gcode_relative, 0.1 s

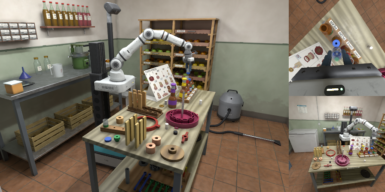R 707 218 252, 9 11 -99, 74 -67 -1, 33. Base. Camera 901 -1567 647, -32 88 -35, 94 34 0

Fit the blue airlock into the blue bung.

G91 G1 X2.0 Y2.5 Z-2.8 A0.0 B0.0 C0.0 S24.9
